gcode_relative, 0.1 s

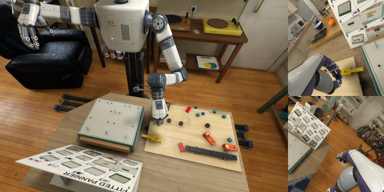R 408 -265 451, 0 0 -100, 100 0 0, 96, tips 15 -12 123, 21 106 124, 4 106 125, -13 107 122, -28 104 102. L 543 296 131, 3 0 -100, -94 -34 -2, 11, tips 14 -33 124, 24 -59 125, 6 -59 125, -10 -42 56, -22 -42 51. Base. Camera 889 312 772, -61 -14 -78, -21 98 -1

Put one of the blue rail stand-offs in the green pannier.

T2 G91 G1 X12.0 Y-18.6 Z0.0 A-0.1 B-0.3 C0.1 S0.0
